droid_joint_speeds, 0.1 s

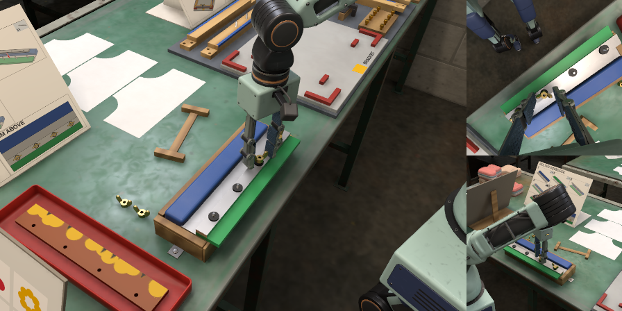R joints 41 55 72 121 -64 60 -109, 427 98 915, -1 0 -100, 9 100 0, 44. Torso joints 387. Base. Camera 12 571 1520, 51 -49 -70, -65 -75 5

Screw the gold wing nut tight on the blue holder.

[0.05, 0.25, 0.18, -0.01, -0.21, 0.25, -2.09, 0.68, -0.001, 0.000, 0.000, 0.00]
